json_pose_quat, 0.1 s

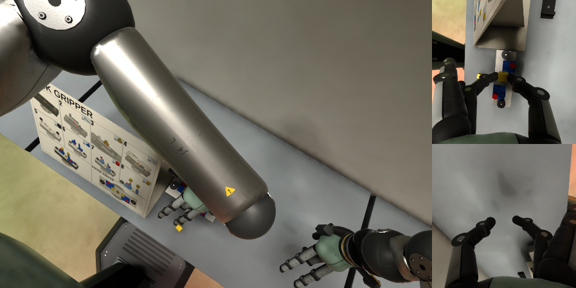R 402 -419 1003, -1 0 -100, -96 27 1, 30, tips 0 -25 145, 23 103 129, 0 23 147, -23 103 129. L 346 -66 1006, -6 39 -92, 100 2 -6, 11, tips 0 13 144, 23 -87 141, 0 -16 146, -23 -81 144. Base. Camera 274 -121 1582, 37 10 -93, 51 -85 11
{"right": {"position": [0.402, -0.419, 1.003], "rotation": [0.001, 0.604, -0.797, -0.003], "gripper": 0.030, "thumb": [0.000, -0.025, 0.145], "index": [0.023, 0.103, 0.129], "middle": [0.000, 0.023, 0.147], "ring": [-0.023, 0.103, 0.129]}, "left": {"position": [0.346, -0.066, 1.006], "rotation": [0.161, -0.691, -0.695, -0.120], "gripper": 0.011, "thumb": [0.000, 0.013, 0.144], "index": [0.023, -0.087, 0.141], "middle": [0.000, -0.016, 0.146], "ring": [-0.023, -0.081, 0.144]}, "base": [0.000, 0.000, 0.000]}

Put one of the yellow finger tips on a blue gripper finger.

{"right": {"position": [0.403, -0.418, 1.003], "rotation": [0.002, 0.604, -0.797, -0.002]}, "left": {"position": [0.347, -0.064, 1.006], "rotation": [0.167, -0.689, -0.694, -0.124], "gripper": 0.000, "thumb": [0.000, -0.010, 0.131], "middle": [0.000, 0.022, 0.124]}}
